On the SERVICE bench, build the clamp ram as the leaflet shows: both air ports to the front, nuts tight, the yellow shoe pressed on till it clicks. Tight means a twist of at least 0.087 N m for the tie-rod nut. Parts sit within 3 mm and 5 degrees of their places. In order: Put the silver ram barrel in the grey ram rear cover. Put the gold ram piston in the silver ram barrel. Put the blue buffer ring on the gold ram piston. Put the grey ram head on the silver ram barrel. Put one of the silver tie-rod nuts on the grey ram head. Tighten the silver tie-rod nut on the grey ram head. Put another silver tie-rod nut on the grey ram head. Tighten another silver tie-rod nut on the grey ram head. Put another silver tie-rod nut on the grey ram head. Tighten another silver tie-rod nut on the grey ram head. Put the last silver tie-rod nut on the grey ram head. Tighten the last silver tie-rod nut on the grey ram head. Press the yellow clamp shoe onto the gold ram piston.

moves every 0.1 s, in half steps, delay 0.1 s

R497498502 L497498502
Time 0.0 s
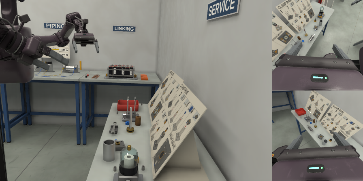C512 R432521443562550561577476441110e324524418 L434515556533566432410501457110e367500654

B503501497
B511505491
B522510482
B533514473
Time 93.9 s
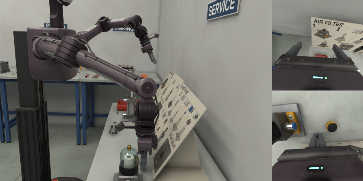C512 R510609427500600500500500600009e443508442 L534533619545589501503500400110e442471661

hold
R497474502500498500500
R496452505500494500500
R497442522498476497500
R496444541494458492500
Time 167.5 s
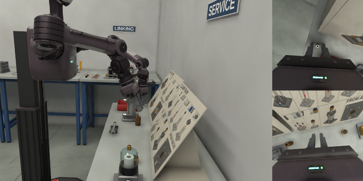C512 R508572481544589492481500402015e428492434 L516609625500600500527500404028e459503656

hold
hold
hold
hold
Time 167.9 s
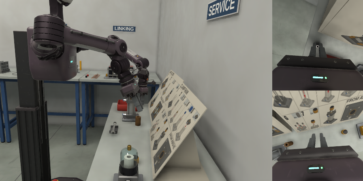C512 R508573481544589492481500402015e428492434 L516609625500600500527500404009e459503656

hold
L501478494499492498500
L506458485499484496500
L516448468500468490500
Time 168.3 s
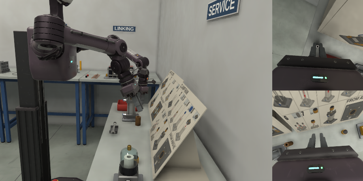C512 R509573481544589492481500402015e428492434 L517605624501600500533499406009e458501657

L524446449498452484500
L524450442495442481500
L521454439491436479500
L514460439487432480500e504498495
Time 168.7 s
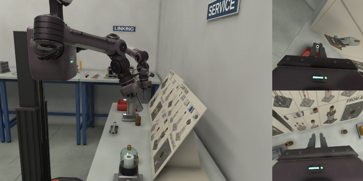C512 R508573480544589492481500402015e428492434 L522594611516599499568489428009e458500657

L507462440482430483500e507496490
L501462439480428490500
L497462440478426497500
L491466439478426501500
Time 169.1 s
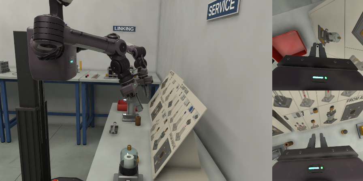C512 R508573481544589492481500402015e428492434 L523586597525597497594475477009e460500654

L487470440478426504500
L482470441478426507500
L478470441479426509500e520476460
R497498502 L470472440484428515500e520448447
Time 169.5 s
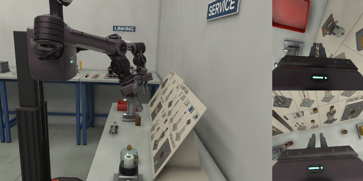C512 R509573481544589492481500402015e428492434 L520579584522597494591481536009e464498648

L465474441487430520500e519440435
L460478440493432523500e519448425
L455480441497436525500e515456423
L453486445500442520500e511466429
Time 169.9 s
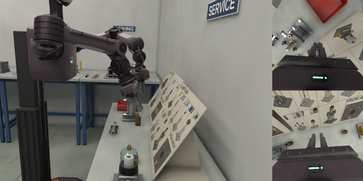C512 R508573480544589492481500402015e428492434 L511574570508600497563497578009e467486633

L454492452502452516500e507474440
L462504466503466510500e505492461
L475512481501480504500e506506478
L487510493498490501500e506510491
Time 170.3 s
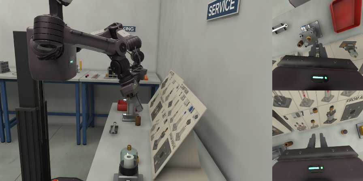C512 R508573480544589492481500402015e428492434 L503575562500600500540500592009e468483624

hold
hold
hold
L497504500
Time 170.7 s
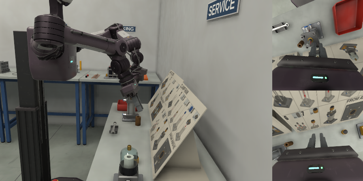C512 R508573481544589492481500402015e428492434 L503575562500600500538500592009e468484624

L497510500
L498512501
L500510503500508500500
L500508503500548500500
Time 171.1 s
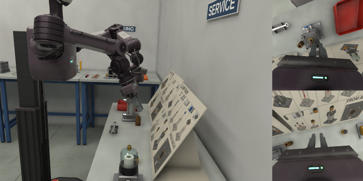C512 R508572481544589492481500402015e428492434 L503577561500600500540500591009e468485624

L498508504500592500500
L498508504500610500500e494476482
L498504501500614500500e491470479
L498502501500614500500
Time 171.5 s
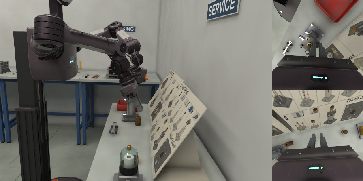C512 R509573481544589492481500402015e428492434 L503578562500600500593500537009e467480621

L498502501500614500500
L497502500499614498500e489472476
L497502500499614498500
L497502500500614500500
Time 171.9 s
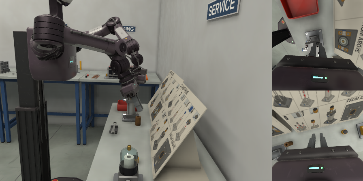C512 R508573481544589492481500402015e428492434 L503578562500600500588500453009e464473617

L497502500500614500500e496490485
L497502500500614500500e502502493
L497502500500614500500e504506495
L497502500500614500500e501502494
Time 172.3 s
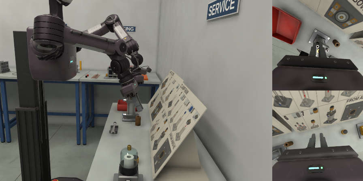C512 R508573481544589492481500402015e428492434 L503578561500600501521501402009e463471616

L497502500500614500500e501502494
L497502500500614500500e503504498
L497502500500614500500e502502496
L497502500500614500500e502502496
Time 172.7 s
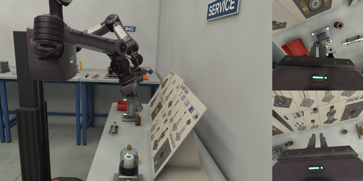C512 R508572481544589492481500402015e428492434 L503578561500600501439501421009e463471615

L497502500500614500500e503506498
L497502500498614501500e503508498
L497502500500614500500e502504496
L497502500500616500500e501500494
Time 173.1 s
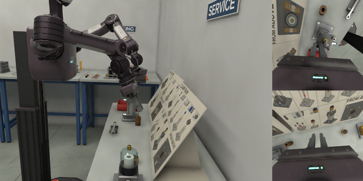C512 R508573481544589492481500402015e428492434 L503578561500600500400500496009e463471616

L497502500500614500500e502504496
L497500500500614500500
L497500500500606500500
L497500500500566500500
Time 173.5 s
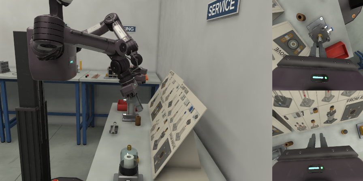C512 R508573481544589492481500402015e428492434 L503578561500600500432500573009e461468614

hold
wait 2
L497500500500500500510
L497500500500500500505
hold
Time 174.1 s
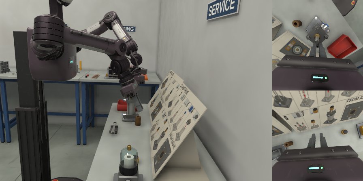C512 R508573481544589492481500402015e428492434 L503578561500600501440500580009e461468613

hold
L498500501500472500500
L498498504500426500500
L498498504499396498500
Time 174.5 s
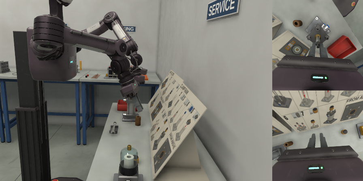C512 R508573480544589492481501402015e428492434 L503578561500600501427500568014e462470614

L498498504499388498500
L498500504500388500500
L497500502500388500500
L497500500500388500500
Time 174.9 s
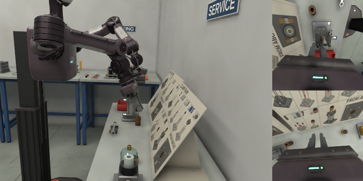C512 R508573481544589492481500402015e428492434 L503578561500600500401500490014e466477619

L498498501499388498500
L497498500499386498500
L497500502500386500500
L497500502500388500500e508524501
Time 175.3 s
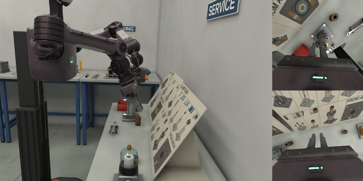C512 R508573480544589492481500402015e428492434 L503578561500600500444500417014e468484623

L497498502500388500500e504506495
L497498500500386500500e502502493
L498498501500386500500e502502493
L498500501500388500500e501500494
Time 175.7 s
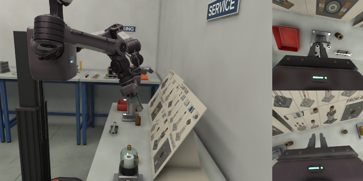C512 R508573481544589492481500402015e428492434 L503578561500600500528500404014e468485623

L497498502500386500500e501502494
L497498502500386500500e501500494
L497498502500388500500e502504496
L497500502500388500500e501500494
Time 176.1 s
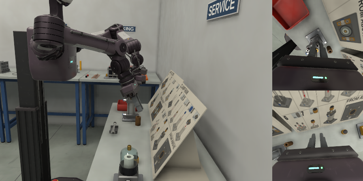C512 R508573481544589492481500402015e428492434 L503578561500600500591500459014e468485623

L498500504500386500500
L498498501500386500500e502504496
L497500502500386500500e501498492
L497498500500388500500e501500494
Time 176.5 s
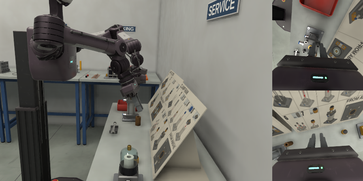C512 R508573481544589492481500402015e428492434 L503578561500600500590500544014e468485623

L497498502500388500500e502504496
L497498502500414500486e501498494
L497498502500460500500
L498498501500490500500
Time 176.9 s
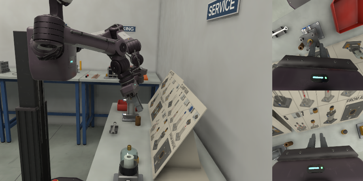C512 R508573480544589492481500402015e428492434 L503578561500600500540500592014e468484623

hold
hold
hold
L497500500499526498500
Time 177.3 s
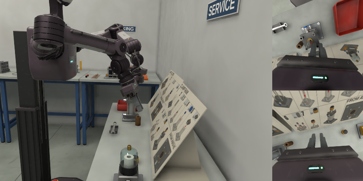C512 R508573481544589492481500402015e428492434 L503578561500600501538500593009e468485623

L497500500499574498500e494482489
L497500500500604500500
L497500500500612500500
L497500500500614500500e491472482
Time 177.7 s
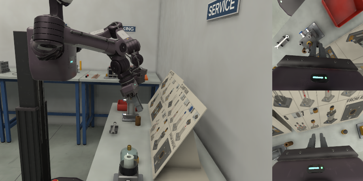C512 R508573481544589492481500402015e428492434 L503578561500600500582500557009e467480621

L497500500500614500500
L497500500500614500500
L497498500500614500500e489472476
L497498500500614500500
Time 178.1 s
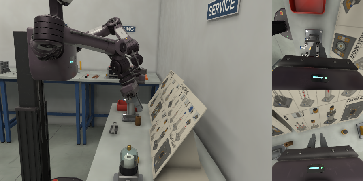C512 R508573481544589492481500402015e428492434 L503578561500600500596500473009e464473617

L497498500500614500500e495490486
L497498500500614500500e502504496
L497498500500612500500e503506498
L497498500500612500500e501502494
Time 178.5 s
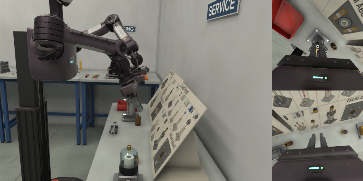C512 R509573481544589492481500402015e428492434 L503578561500600500541500409009e463471616

L497498500500612500500e501502494
L497498500500614500500e503504498
L497498500500614500500e504506499
L497498500500612500500e502502493
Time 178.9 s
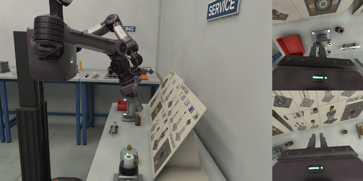C512 R509573481544589492481500402015e428492434 L503578561500600500456501410009e463471616

L497498500500612500500e501502492
L497498500500614500500e502504496
L497498500500612500500e504508499
L497498500500612500500e502504496
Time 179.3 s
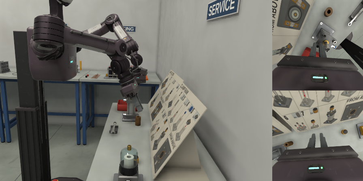C512 R508573481544589492481500402015e428492434 L503578561501600500403501476009e463471616

L497498500500614500500e502502493
L497498500500614500500e503504498
L497498500500612500500
L497498500500586500510
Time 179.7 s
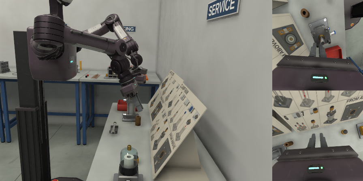C512 R508573481544589492481500402015e428492434 L503578561501600500419500559009e462470615

L497498500500540500505
hold
hold
hold
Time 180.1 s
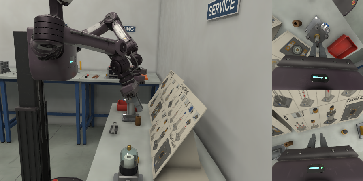C512 R508573481544589492481500402015e428492434 L503578561501600500439500579010e462469614

hold
hold
L498498504500500500500
hold
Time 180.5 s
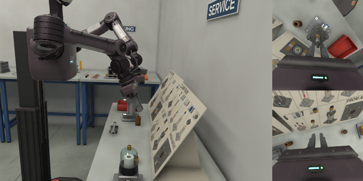C512 R508573480544589492481500402015e428492434 L503578561500600500439500579014e462469614

hold
L497498502500474500500
L498498501500428500500
L498500501500396500500
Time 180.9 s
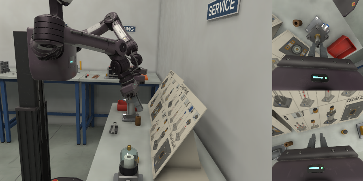C512 R508573480544589492481500402015e428492434 L503578561500600500427500569014e463471615

L497500502500388500500
L497500502499388498500
L498498504499388498500
L497498502500386500500
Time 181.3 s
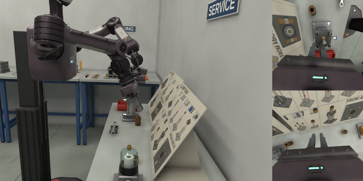C512 R509573481544589492481500402015e428492434 L503578561500600500401500490014e466478620

L498500501500386500500
L497500500500388500500
L498498501500388500500
L497498502500386500500e504512499
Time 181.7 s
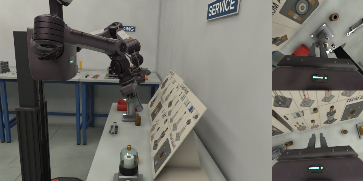C512 R508573480544589492481500402015e428492434 L503578561500600500444500417014e468485623

L497500502500388500500e502504496
L497498500500388497500e501502494
L497498502502388499500e502504496
L497498502500388500500e501500494
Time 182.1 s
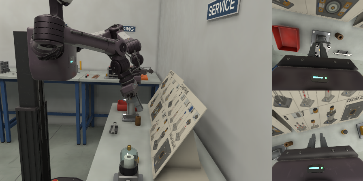C512 R508573481544589492481500402015e428492434 L503578561500600500527500404014e469485623

L498500501500386500500e501500494
L497500502500386500500e501500494
L497498502500386500500e500500497
L497498502500388500500e502504499
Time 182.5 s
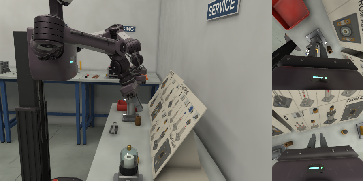C512 R508573481544589492481500402015e428492434 L503578561500600500591500459014e468485623

L497498502499388498500e500500497
L497500502500386500500e502506499
L498498501500386500500e502504496
L500498497499386498500e502504493
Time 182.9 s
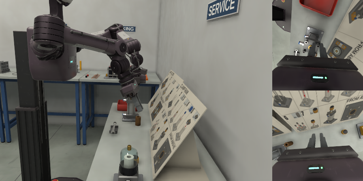C512 R508573481544589492481500402015e428492434 L502578562500600500590500544014e468485623

L500500500500388500500e501500494
L498500501500412500486
L497498502500460500500
hold
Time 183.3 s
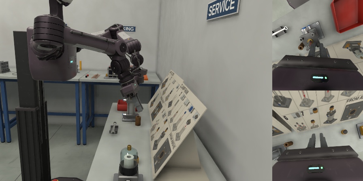C512 R508573480544589492481501402015e428492434 L503578561500600501539499592014e469486623

hold
L497498500500500500500
hold
hold
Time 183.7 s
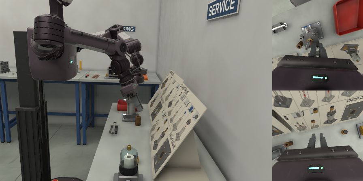C512 R509573481544589492481500402015e428492434 L503578561500600501538499593009e469486623

hold
L496498501499548498500
L496498501498598501500e493474488
L496498501500614500500
